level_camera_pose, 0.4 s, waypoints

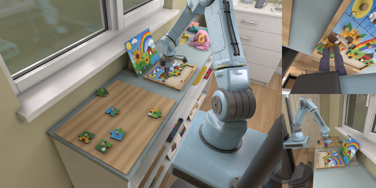R 148 623 948, 0 100 1, -22 -1 98, 11. Base. Camera 1504, 0 63 77, 100 0 0
R537656487500600501478499598011 B500500500

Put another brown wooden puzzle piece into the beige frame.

R547659500500600500456500590007
